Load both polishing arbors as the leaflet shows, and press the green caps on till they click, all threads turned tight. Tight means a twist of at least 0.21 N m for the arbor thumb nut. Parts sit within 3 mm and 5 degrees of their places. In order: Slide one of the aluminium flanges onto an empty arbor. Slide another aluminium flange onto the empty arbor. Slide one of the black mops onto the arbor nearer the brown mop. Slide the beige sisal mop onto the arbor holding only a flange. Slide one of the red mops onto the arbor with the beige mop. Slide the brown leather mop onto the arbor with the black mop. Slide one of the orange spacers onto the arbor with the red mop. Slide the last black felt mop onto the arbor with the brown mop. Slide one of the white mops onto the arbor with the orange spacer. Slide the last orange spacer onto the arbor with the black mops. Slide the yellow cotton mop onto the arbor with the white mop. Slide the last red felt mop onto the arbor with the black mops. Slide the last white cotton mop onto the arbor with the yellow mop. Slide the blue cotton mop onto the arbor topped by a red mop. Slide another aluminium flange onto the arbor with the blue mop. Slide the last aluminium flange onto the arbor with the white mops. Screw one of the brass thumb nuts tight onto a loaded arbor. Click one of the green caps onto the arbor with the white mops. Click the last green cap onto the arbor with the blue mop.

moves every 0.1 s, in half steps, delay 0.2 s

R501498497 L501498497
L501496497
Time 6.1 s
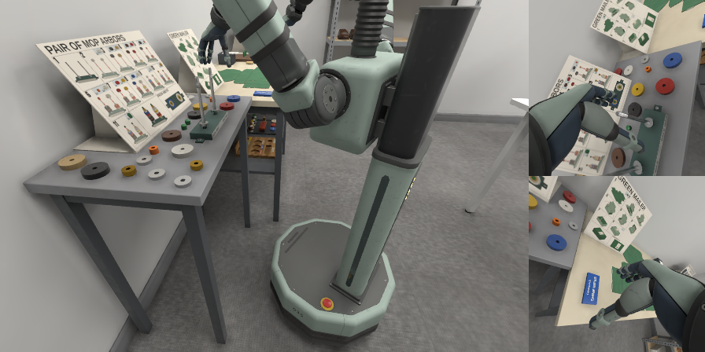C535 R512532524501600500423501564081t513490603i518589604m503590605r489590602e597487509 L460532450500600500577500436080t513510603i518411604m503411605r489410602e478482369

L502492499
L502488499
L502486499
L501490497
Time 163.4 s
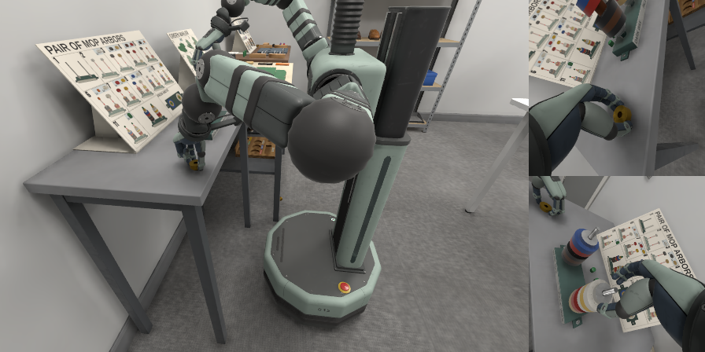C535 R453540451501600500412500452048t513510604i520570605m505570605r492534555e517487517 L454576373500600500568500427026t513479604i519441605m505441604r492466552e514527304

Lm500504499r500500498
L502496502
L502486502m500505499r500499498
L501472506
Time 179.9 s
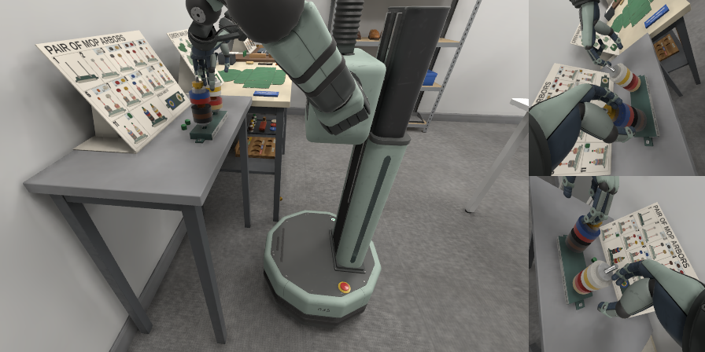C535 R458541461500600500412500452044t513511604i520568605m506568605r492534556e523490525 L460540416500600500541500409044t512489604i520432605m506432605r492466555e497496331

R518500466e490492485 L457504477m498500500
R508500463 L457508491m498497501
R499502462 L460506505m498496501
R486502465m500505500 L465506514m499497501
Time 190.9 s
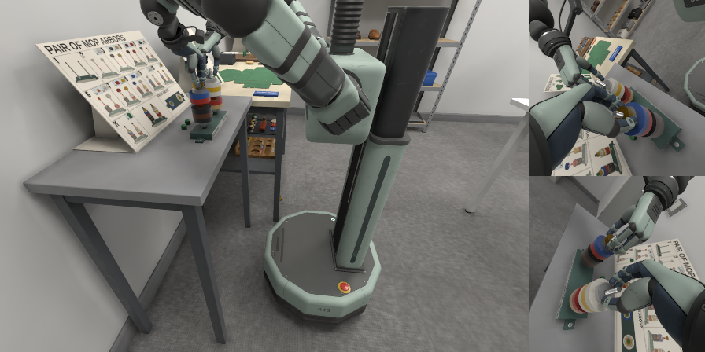C535 R453541451500600500436500423020t513523605i520556605m505556605r492534556e515491521 L450540421500600500478500402024t523480604i520443606m504444605r492464547e487495345

R502500500500536500500t500503499i500497499m500498499r500499500 Lt491511501i500491500m501487500r500502505
R502500500500536502500t501515495i499491498m500493497r500500498 Lt491509500i500492500m501490500r500502506
R502500498500536502500t500501500i500498500m500499500r500501500 Lt494505500m500495500r500501505
R502498498500534500500t500502500m500499500 Lt497501500r500500504
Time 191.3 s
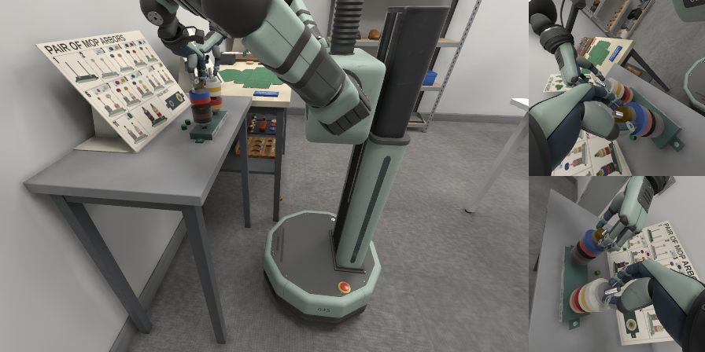C535 R453541451500600500419500441016t513525604i520554605m505554604r492533555e517489519 L450540421500600500478500402039t517487605i520435606m505435605r492465550e487495345

R502498500500534500500t501510497i500497499m500496499r500500499 Lt499499500
R500500500500534500500t503523490i499489496m499489495r500500498
R502498500500536500500t502519492i499490497m499491497
R500498498498536500500t499494502i501505502m500505503r500500502
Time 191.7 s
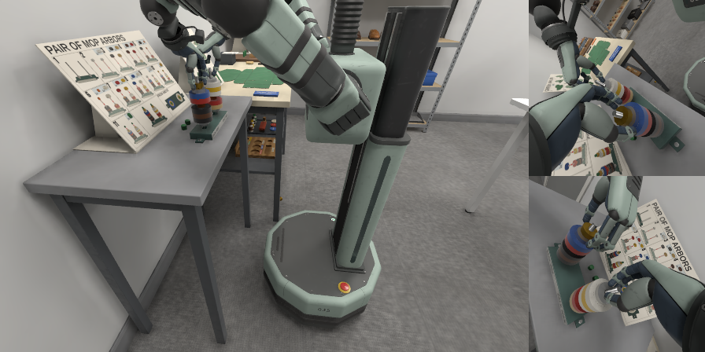C535 R453542451500600500407500464007t513531603i519550604m505550603r492534554e518485515 L450540421500600500478500402045t513489604i520432606m505432605r492466555e487495345

R498498498498536500500t499491503i501507503m501508504
R498498498500540500500t499490503i501507502m501510504e491486459
R502500500502544500500i500503501m501504502
R504498500500546500500t500499500i500500499m500501500
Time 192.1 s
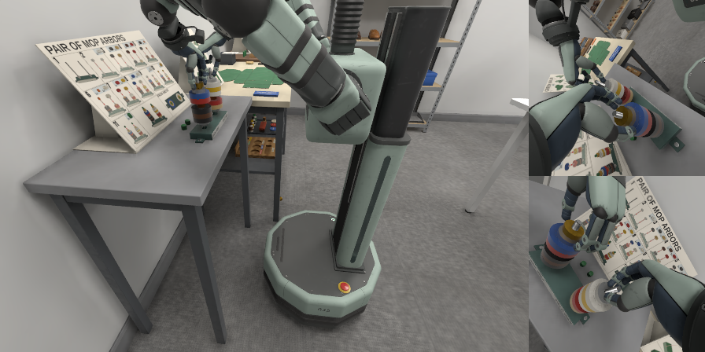C535 R453541451500600500400500490012t512527604i520552606m505552605r492534555e518481508 L450540421500600500478500402044t513489604i520432606m505432605r492466555e487495345

R504498500500546500500t501502499m500498499
R502500500500546500500i500499500e502480435
R502500502500546500500
R502498502500540500500e509484439
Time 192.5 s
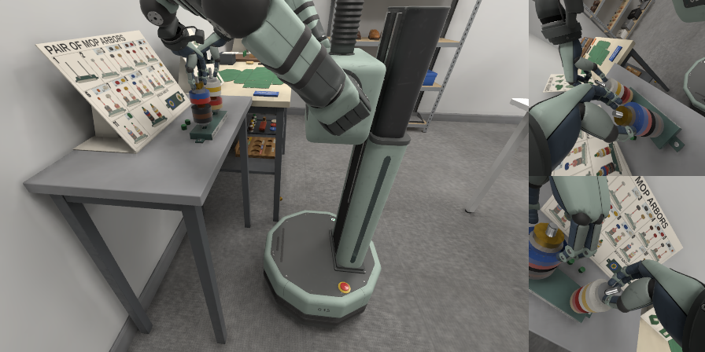C535 R453541451500600500403500524015t512525605i520553605m505553605r492534556e517478497 L450540421500600500478500402044t513489604i520432606m505432605r492466555e487495345

R502498500500532500500e514488446
R502498502500518502500
R502500502
R502500502500500500500
